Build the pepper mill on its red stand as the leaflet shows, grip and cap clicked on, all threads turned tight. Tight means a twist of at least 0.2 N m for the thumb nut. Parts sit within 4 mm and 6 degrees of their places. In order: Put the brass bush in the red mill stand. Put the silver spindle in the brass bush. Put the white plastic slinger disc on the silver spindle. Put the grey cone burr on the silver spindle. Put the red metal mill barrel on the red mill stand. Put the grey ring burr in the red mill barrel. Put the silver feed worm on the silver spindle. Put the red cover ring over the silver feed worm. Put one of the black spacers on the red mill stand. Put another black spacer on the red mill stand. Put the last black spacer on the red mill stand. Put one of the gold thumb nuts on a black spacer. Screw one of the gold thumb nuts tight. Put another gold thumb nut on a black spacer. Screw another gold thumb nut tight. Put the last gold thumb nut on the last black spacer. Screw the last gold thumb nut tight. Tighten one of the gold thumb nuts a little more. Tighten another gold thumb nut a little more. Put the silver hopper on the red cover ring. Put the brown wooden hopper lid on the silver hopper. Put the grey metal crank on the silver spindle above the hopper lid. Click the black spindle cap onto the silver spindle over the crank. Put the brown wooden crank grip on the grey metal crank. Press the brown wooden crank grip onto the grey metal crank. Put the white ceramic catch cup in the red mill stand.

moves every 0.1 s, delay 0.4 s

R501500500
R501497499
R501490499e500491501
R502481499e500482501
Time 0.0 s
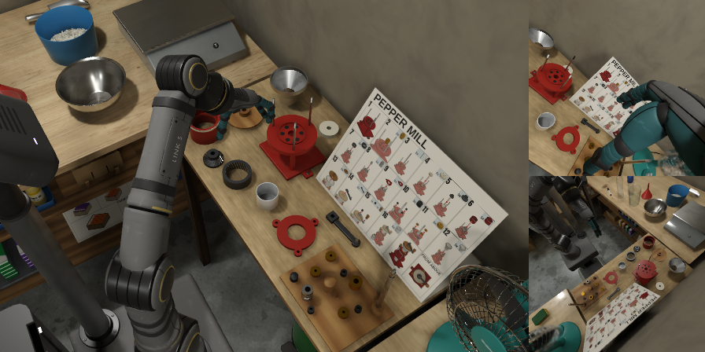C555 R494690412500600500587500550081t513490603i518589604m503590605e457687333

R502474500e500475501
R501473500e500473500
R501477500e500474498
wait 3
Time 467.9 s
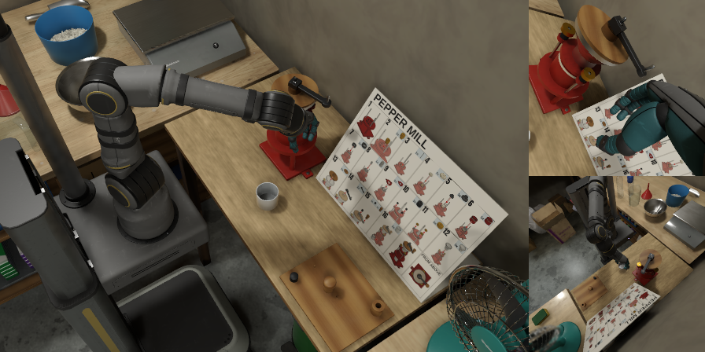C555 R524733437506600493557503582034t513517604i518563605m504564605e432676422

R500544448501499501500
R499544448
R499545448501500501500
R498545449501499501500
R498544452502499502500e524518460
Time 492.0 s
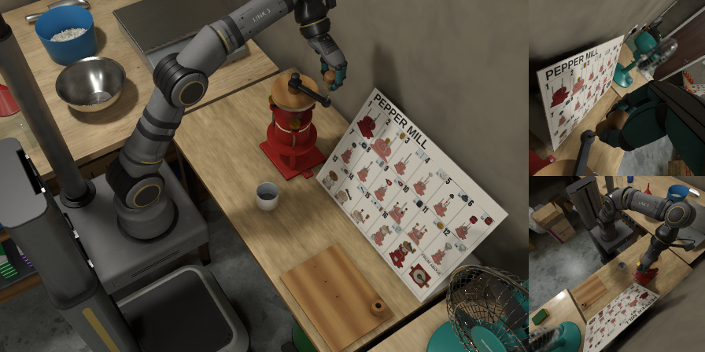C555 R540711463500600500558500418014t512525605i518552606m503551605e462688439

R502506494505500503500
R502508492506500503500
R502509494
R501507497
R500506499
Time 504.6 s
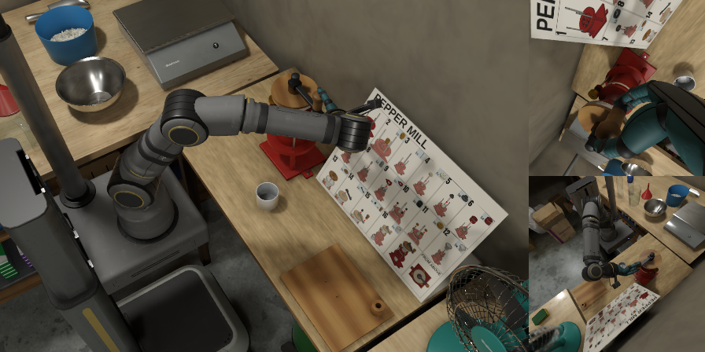C555 R534720456470500596500600500055t513512604i518579606m503579606e467686413

Ri500503499
Ri500499500
R500501500i500499500m500499499
R500502500t500501500m500498499
R500503500t500501500m500497499
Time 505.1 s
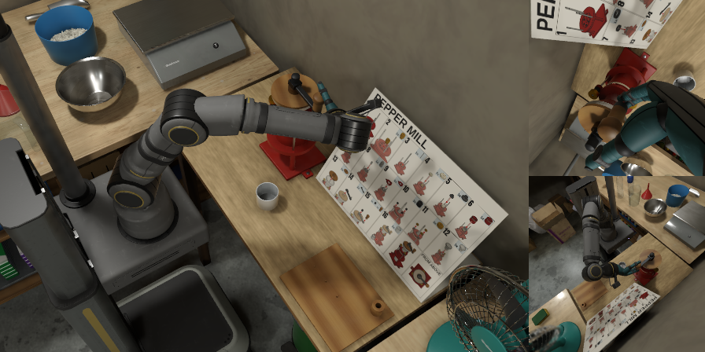C555 R534720456470500596500600500081t513494604i518591604m503589606e467686413

Ri500503499m500498500
R501502500
R502501496
R504501490
R506500482i500499500
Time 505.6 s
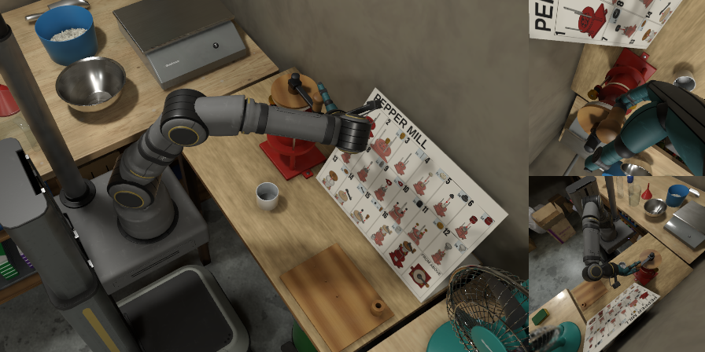C555 R534720456470500596500600500080t513494604i518586605m503587605e467686413

R507500476i500498501
R507500478i500497501
R505500485
hold
hold
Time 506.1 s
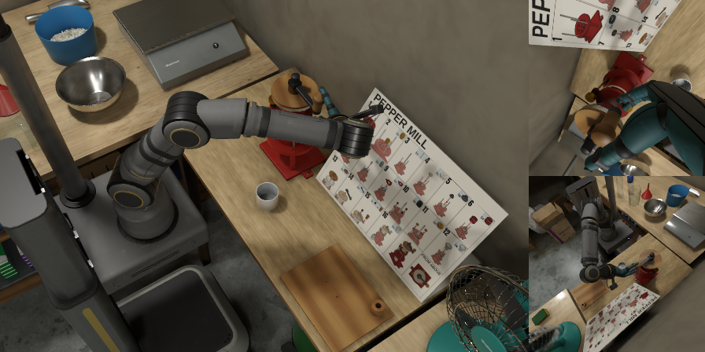C555 R535721452470500596500600500080t513494604i518587605m503586605e468687412

hold
hold
B498496500
B492487500
B484475500
B476464500
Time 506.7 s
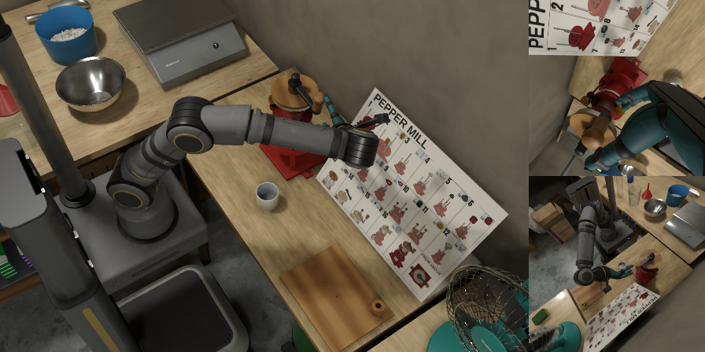C555 R537721448470500596500600500080t513494604i518585605m503586605e470689411

B471456499
B469452499
B469451500
B470454500
B474461500
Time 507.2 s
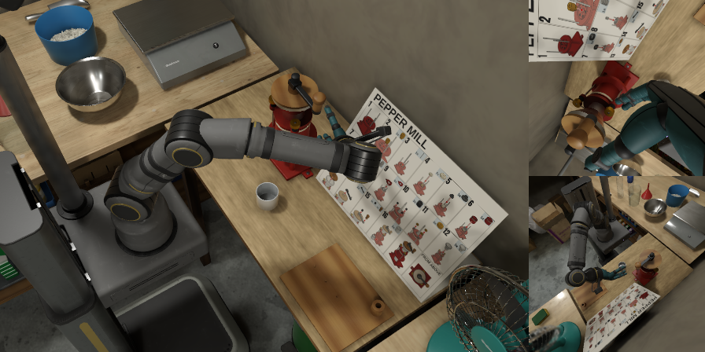C555 R537721439470500596500600500080t513494604i518585605m503586605e470689399

B481471500
B489482500
hold
R500500504
hold
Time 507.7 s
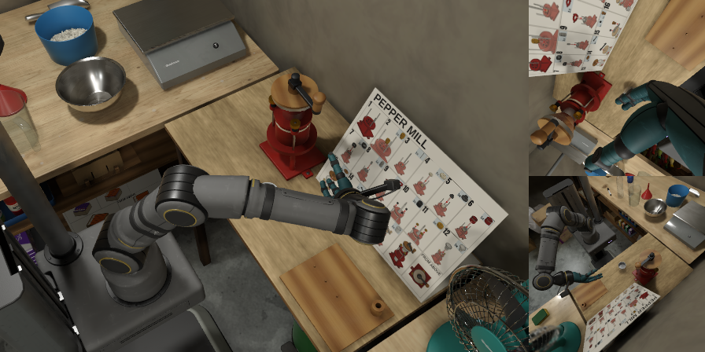C555 R537721405471500596500600500080t513494604i518585605m503586605e470689370

hold
hold
hold
hold
R500494500502504498500t500502500i500497500m500497500
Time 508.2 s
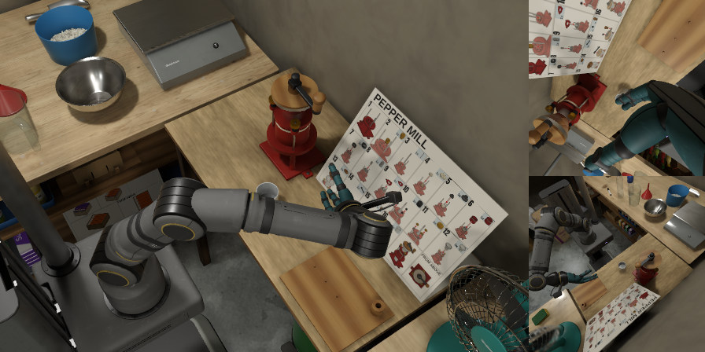C555 R537721401471500596500600500080t513494604i518585605m503586605e470689364

R499488500504507497500t500508502i500497501
R499482501505512494500t500502500i500500499
R498479503505515492500t500506501i500498500m500498500
R498479506503517489500t500513501i500491501m500495500
R496481510500518488500t500498500i500504499m500500501
R495487513496518487500t500494499i500505498m500501500
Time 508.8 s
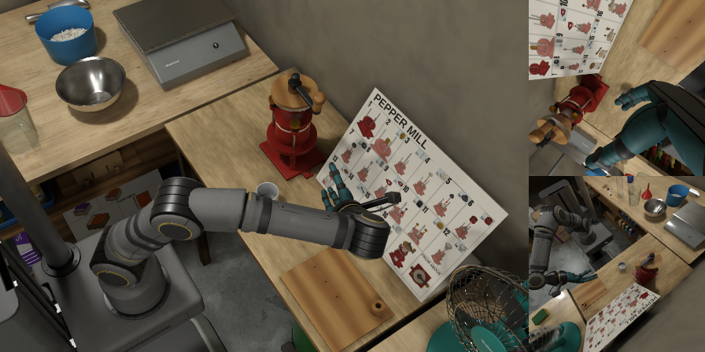C555 R537719401474499596502600502075t513496605i518583606m503584605e468687364

R493494515493517487500
R491502517490516487500
R489508519487516488500
R487514521485515489500
R485519521483514490500
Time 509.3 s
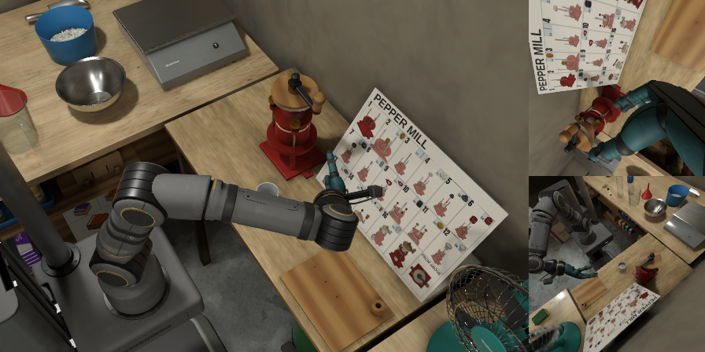C555 R536712404496498600517598503069t513500606i518581607m503582606e453680367

R484524521482513492500
R482528522481513493500
R481531522480513494500
R480534523479512494500
R480536523479511495500
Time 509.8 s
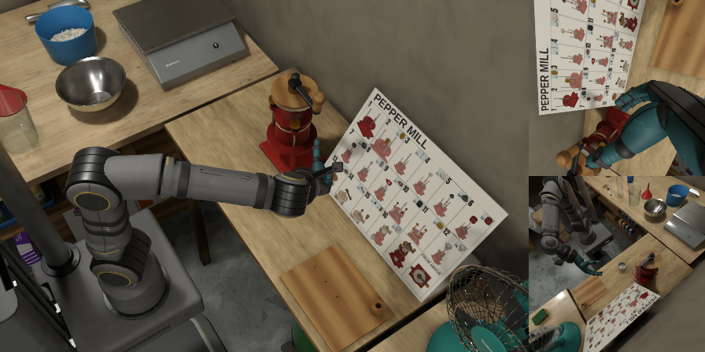C555 R532716412519514597532593481074t513496605i518583605m503583605e435676371

R480537522479511496500
R479539522479511496500
R479540521479511497500
R478541521478511497500e491507533
R479541521478511498500e493510539
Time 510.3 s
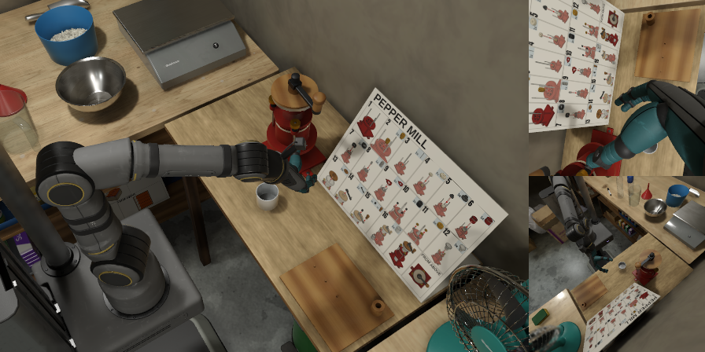C555 R525728419536535587534582453074t513496605i518583605m503583605e422677374

R479542520478510498500
R479542520478510498500e489521552
R480542519478509499500e485530558
R481542517478509499500e482540562
R483541515478509500500e483546559
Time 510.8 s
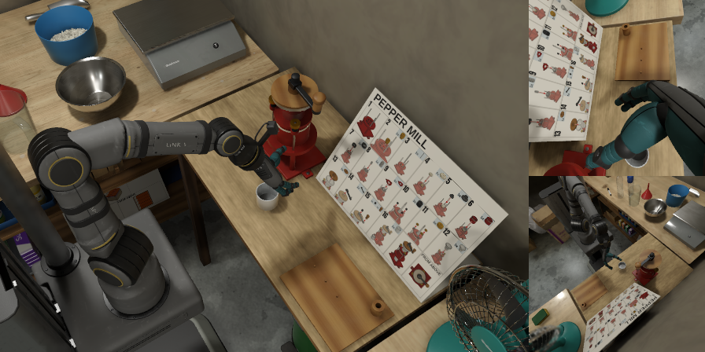C555 R516746428551557564528559424074t513496605i518583605m503583605e417679385

R485539513478508499500e487547551
R487534510478507499500
R490529508479506499500
R494523505482506499500
R497517504485505500500
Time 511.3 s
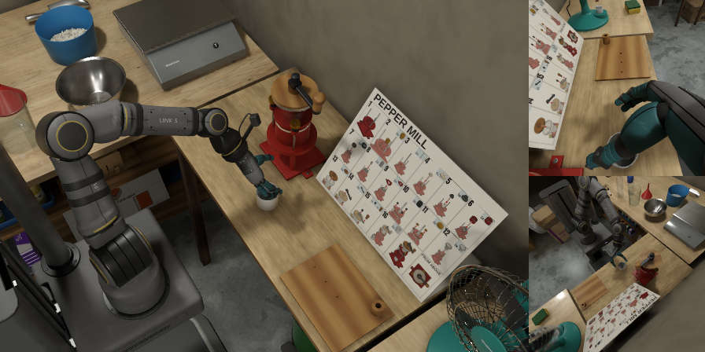C555 R508763435560571536518532407074t513496605i518583605m503583605e411692408

R499510502490503500500
R500505500495501500500
hold
hold
hold
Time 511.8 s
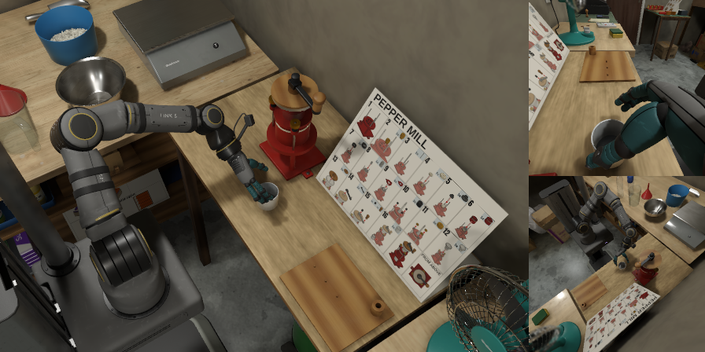C555 R504775438564576509509504401074t513496605i518583605m503583605e409708422

R502509499
R502518498e497516508
R502526498
R502529498
R502527498
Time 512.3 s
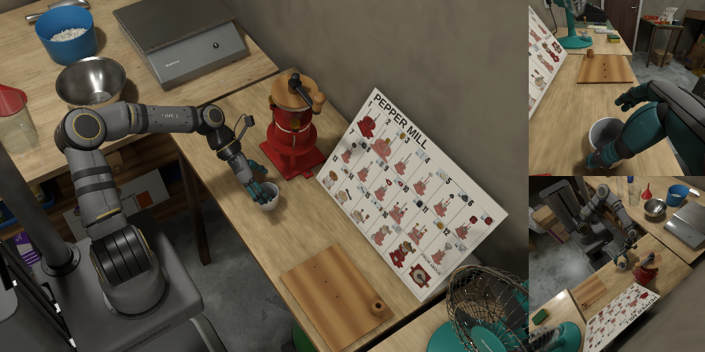C555 R504776438564576505508500400074t513496605i518583605m503583605e409710423

R502522497
R502514498
hold
hold
hold
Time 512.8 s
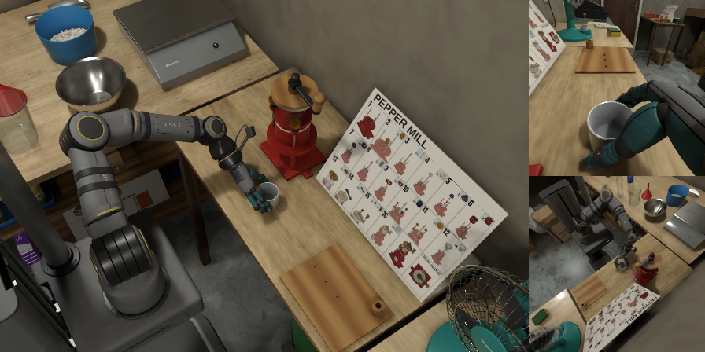C555 R505785437564576505508500400074t513496605i518583605m503583605e409717427

hold
Rt500505500i500495500m500495500
hold
Ri500496500m500495500
Rt500504500i500496500m500495500
Rt500504500i500496500m500495500
Rt500504500i500496500m500495500
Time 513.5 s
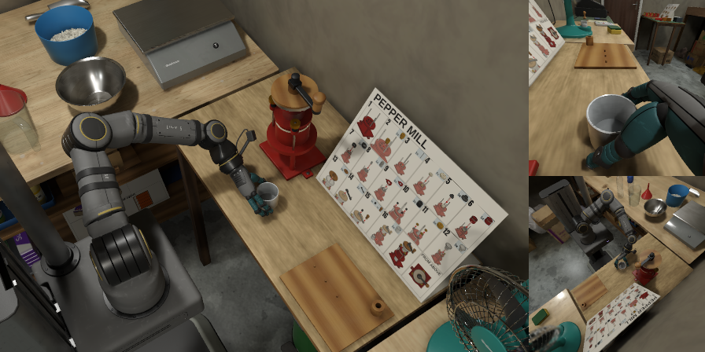C555 R505789437564576505508500400072t513497605i518581605m503582605e409719428

Rt500504500i500496500m500495500
Rt500504500i500496500m500495500
Rt500504500i500496500m500495500
Rt500499500i500496500m500501500
Rt500503500i500499500m500499500
